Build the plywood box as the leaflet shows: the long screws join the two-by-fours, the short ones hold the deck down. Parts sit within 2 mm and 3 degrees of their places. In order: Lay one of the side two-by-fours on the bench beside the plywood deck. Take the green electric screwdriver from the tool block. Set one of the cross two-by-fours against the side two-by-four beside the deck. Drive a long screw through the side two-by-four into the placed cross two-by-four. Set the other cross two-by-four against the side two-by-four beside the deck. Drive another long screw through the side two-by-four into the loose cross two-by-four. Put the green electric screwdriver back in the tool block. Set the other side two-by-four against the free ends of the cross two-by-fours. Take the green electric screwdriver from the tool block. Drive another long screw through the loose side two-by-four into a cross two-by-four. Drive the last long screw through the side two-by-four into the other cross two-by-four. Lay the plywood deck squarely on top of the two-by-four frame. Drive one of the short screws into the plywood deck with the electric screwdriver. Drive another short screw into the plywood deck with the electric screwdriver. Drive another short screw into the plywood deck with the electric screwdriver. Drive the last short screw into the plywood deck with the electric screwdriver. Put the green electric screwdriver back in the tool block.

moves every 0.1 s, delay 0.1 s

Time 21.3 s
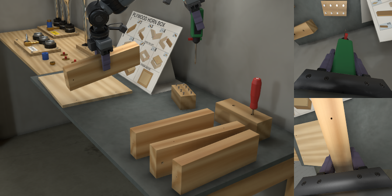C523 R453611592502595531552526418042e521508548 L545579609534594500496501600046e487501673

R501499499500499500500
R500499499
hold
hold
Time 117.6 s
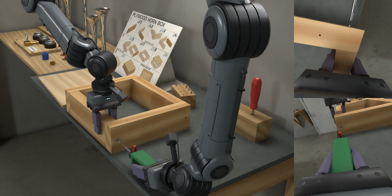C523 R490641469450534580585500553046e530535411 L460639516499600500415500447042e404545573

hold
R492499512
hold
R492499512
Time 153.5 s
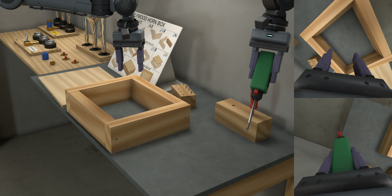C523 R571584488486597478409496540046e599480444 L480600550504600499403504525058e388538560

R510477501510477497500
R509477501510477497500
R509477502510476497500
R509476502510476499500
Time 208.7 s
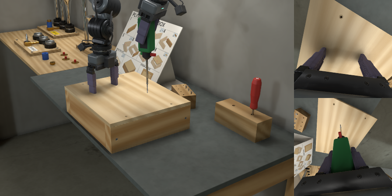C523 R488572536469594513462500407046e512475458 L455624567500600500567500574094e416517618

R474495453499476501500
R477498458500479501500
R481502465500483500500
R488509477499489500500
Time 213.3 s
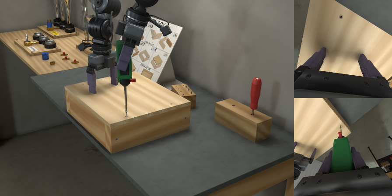C523 R474584511467594498503499400046e509479451 L455624567500600500567500574094e416517618

hold
hold
R500504500
R500505500
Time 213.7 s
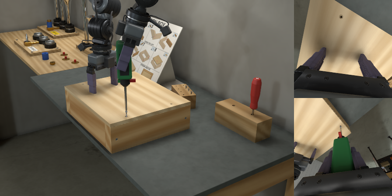C523 R474584511467594498503499400046e510479451 L455624567500600500567500574094e416517618

R500507500
R499508499
R499510499
R499512499
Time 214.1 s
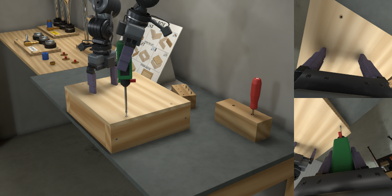C523 R475584511466594498503499400046e510479451 L455624567500600500567500574094e416517618

hold
R499513499
hold
hold
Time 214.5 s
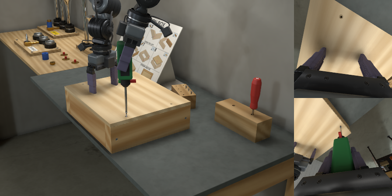C523 R475584511466594497504499400046e510479452 L455624567500600500567500574094e416517618

R498513499
hold
hold
hold
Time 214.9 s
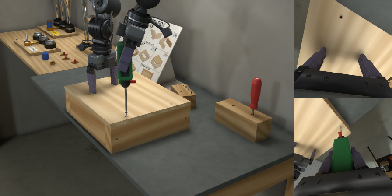C523 R475585511466594497504498400046e510480452 L455624567500600500567500574094e416517618

hold
R498512499
hold
R499512499
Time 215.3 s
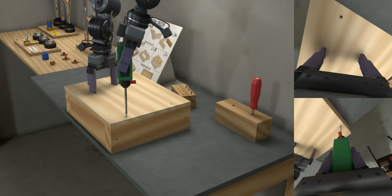C523 R475585511466594497504499400046e510480452 L455624567500600500567500574094e416517618

hold
hold
hold
R498511499
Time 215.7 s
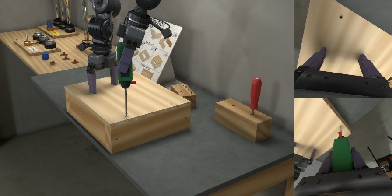C523 R475586511466594497504499400046e510480452 L455624567500600500567500574094e416517618

R498511499
hold
R499511499
hold
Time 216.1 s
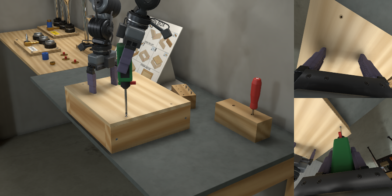C523 R475586511466594497504499400046e510480452 L455624567500600500567500574094e416517618

R499511499
hold
hold
hold
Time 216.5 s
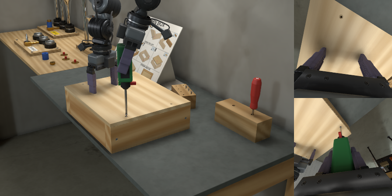C523 R475586511466594497504499400046e510480452 L455624567500600500567500574094e416517618

R499511500
hold
hold
hold
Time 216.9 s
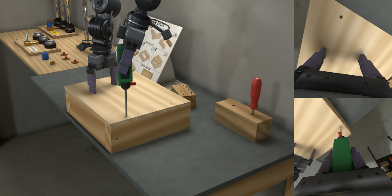C523 R475587511466594497504498400046e510480453 L455624567500600500567500574094e416517618

R499510499
R499510499
R499510499
hold
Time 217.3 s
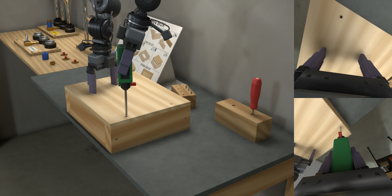C523 R475587511466594497504499400046e510481452 L455624567500600500567500574094e416517618

R499510499
hold
hold
hold
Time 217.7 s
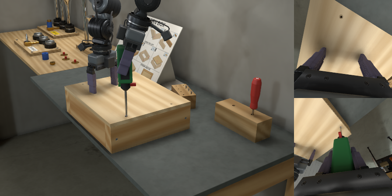C523 R475587511466594497504499400046e510481452 L455624567500600500567500574094e416517618

hold
R499509500
hold
hold
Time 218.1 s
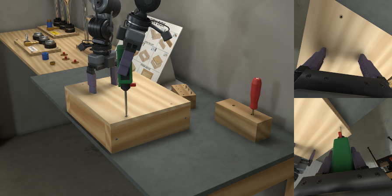C523 R475587511466594497504499400046e510481453 L455624567500600500567500574094e416517618

R499511499
R499514499
hold
R498515499
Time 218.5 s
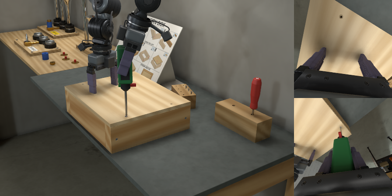C523 R475588511466594497505499400046e510481453 L455624567500600500567500574094e416517618

hold
hold
R498515499
L499507501
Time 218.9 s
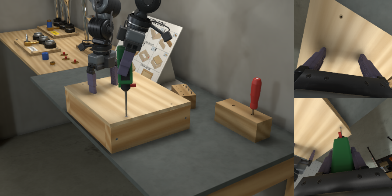C523 R475588511466594497505499400046e510481453 L455624567500600500567500574094e416517618

R498515499
hold
hold
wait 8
R498510499
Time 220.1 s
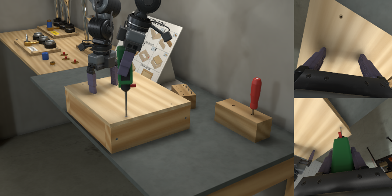C523 R475588511466594497506498400046e510481453 L455624567500600500567500574094e416517618

R498506499
R499502499
R499497500
R499488500
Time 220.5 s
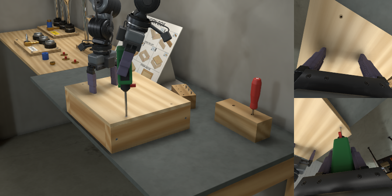C523 R474587511466594498503499400046e510481451 L455624567500600500567500574094e416517618

R501481503501502500500
R509479514500508500500
R517481527500515500500e504491509
R524486538500520500500e506492515
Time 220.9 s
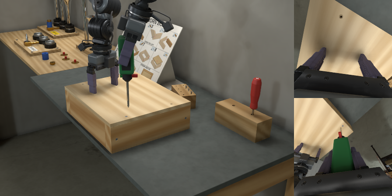C523 R478579517467594503490500400046e510477451 L455624567500600500567500574094e416517618

R528491544500524500500
R529496547500526500500
R530499547500527500500
R530503547501526500500
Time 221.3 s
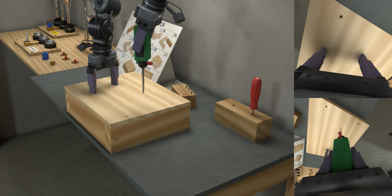C523 R491577537470594515453499412046e513478460 L455624567500600500567500574094e416517618

R531506547501526500500e505507528
R531507546500526499500e504506530
R531507545500526499500e502509529
R530508545500526500500e501512532
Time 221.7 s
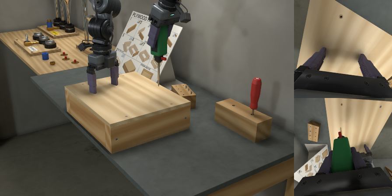C523 R505580558478594526422499437046e514481473 L455624567500600500567500574094e416517618

R531508546500526500500e499512532
R532507546501526499500e498512535
R532506545500526499500e496510538
R532504545500527499500
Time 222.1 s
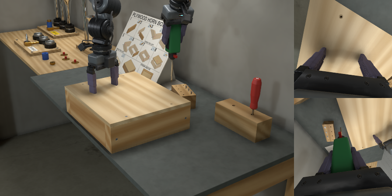C523 R519583578490594532404499472046e514486489 L455624567500600500567500574094e416517618

R531504545500526499500
R527506539500523499500
R523509532500519499500
R515514518500512499500
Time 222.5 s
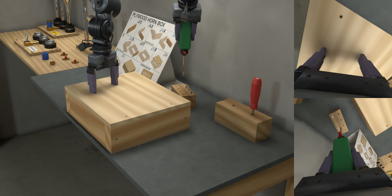C523 R531586595502594534400499507046e509492507 L455624567500600500567500574094e416517618

R506515508500505499500
R502511501
hold
hold
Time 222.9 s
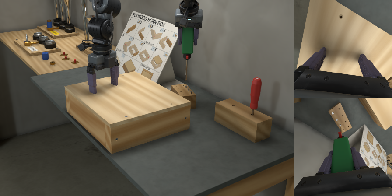C523 R533591598504594534401500512046e506495511 L455624567500600500567500574094e416517618

hold
R501506500
R501512500
R499512500
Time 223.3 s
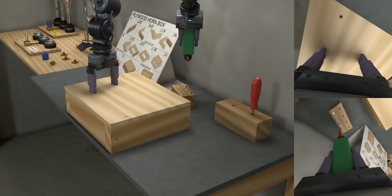C523 R533594598504594533401500512046e505496512 L455624567500600500567500574094e416517618

R500508500
R500506500
R500506499
R500505499
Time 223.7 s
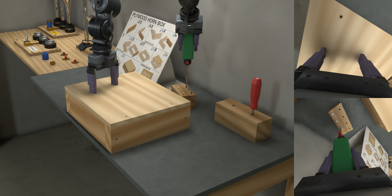C523 R533596598504594533401500512046e504498513 L455624567500600500567500574094e416517618

R500505499
hold
hold
R500503499
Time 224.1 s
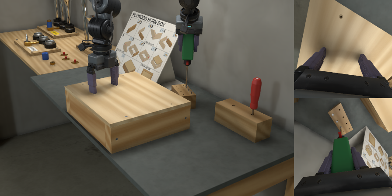C523 R533597598504594533401500512046e504498513 L455624567500600500567500574094e416517618

R500500499
R500498499
R500495499
R500491500
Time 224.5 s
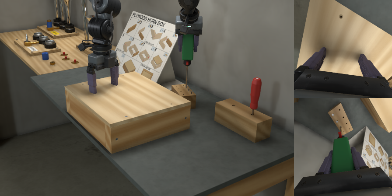C523 R533596598504594533401500512046e504498512 L455624567500600500567500574094e416517618

R500489500e504491499
R500487500
R500485500
R500484500
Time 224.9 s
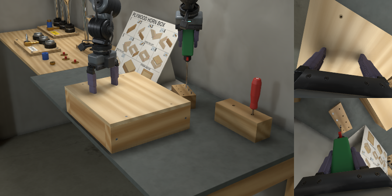C523 R533591598504594533401500512046e506494511 L455624567500600500567500574094e416517618

R500482500
R501484499
R500488500
hold
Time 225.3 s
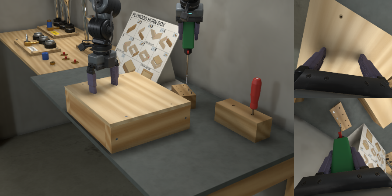C523 R533585598504594533401500512046e508491509 L455624567500600500567500574094e416517618

R500497500
hold
hold
R497497491500501500500
R493495480
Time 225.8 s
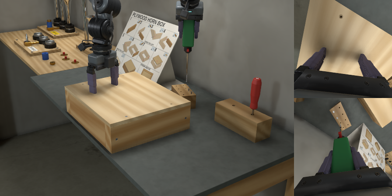C523 R533584598504594533401500512046e509491507 L455624567500600500567500574094e416517618

R491492468500502500500
R487489461500503501500e512492455
R486486456500503501500e510490451
R485484455500503500500e507490451
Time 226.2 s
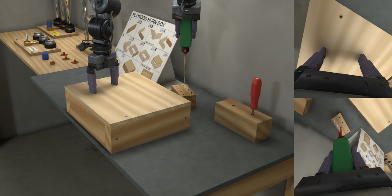C523 R528580583505594533401500516046e513488488 L455624567500600500567500574094e416517618

R485483454500503500500e503491452
R485482455500503501500e500490453
R486482455500503501500e497490455
R485485454499503500500e494491454
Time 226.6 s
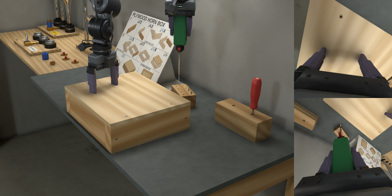C523 R521572563507594533402500521046e513484467 L455624567500600500567500574094e416517618

R485489454500504500500e491490455
R485496455500504501500
R487505460
R490512468500502500500
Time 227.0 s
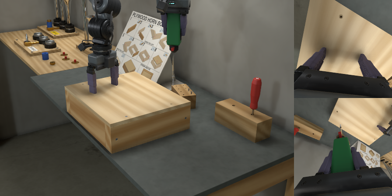C523 R514569543509594533403500526046e508481448 L455624567500600500567500574094e416517618

R494515481
R497515492
R499510498
R500503499
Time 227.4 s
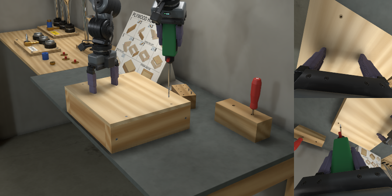C523 R512575536509594533404500527046e506483444 L455624567500600500567500574094e416517618

hold
hold
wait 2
R504501499
R508503498
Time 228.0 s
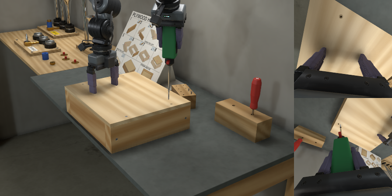C523 R512576536509594533404500527046e506483444 L455624567500600500567500574094e416517618

R506505498
R502505499
R500505500
R500506500
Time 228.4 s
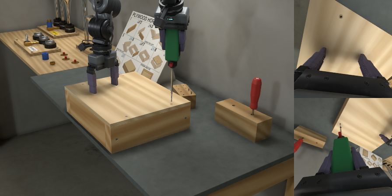C523 R514578536509594533404500527046e506484444 L455624567500600500567500574094e416517618

R500506499
R500505500
R500505500
R500506499
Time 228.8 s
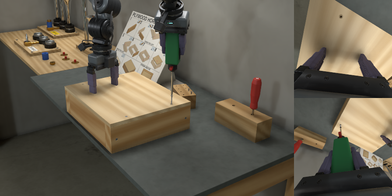C523 R514581536509594533404500527046e506485445 L455624567500600500567500574094e416517618

R500505499
R500504500
R500502500
R500503499500500500500
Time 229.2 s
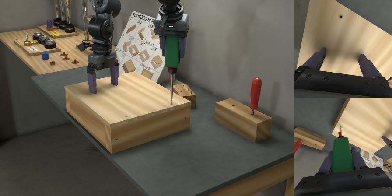C523 R514583536509594533404500527046e506486445 L455624567500600500567500574094e416517618

R500504498
hold
R498505499
hold
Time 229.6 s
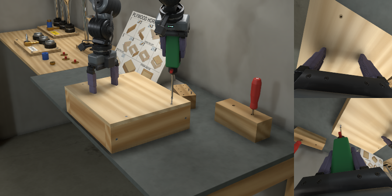C523 R515583536509594533404500527046e506486445 L455624567500600500567500574094e416517618

hold
R499505499
hold
hold
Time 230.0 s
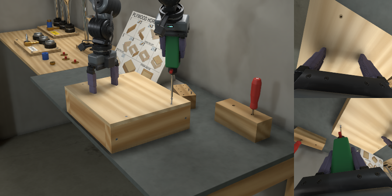C523 R514583536509594532404500527046e506486445 L455624567500600500567500574094e416517618

R499505499
hold
hold
R499505499
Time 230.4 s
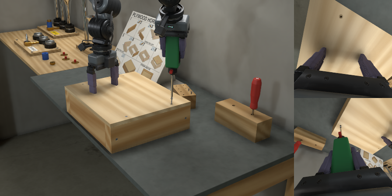C523 R514583536509594532404500527046e506486445 L455624567500600500567500574094e416517618

hold
hold
R499505499
hold
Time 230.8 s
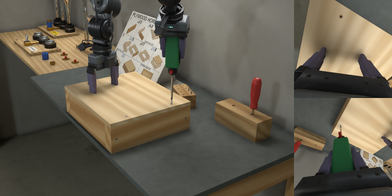C523 R514584536509594532404500527046e506486445 L455624567500600500567500574094e416517618

hold
hold
hold
hold
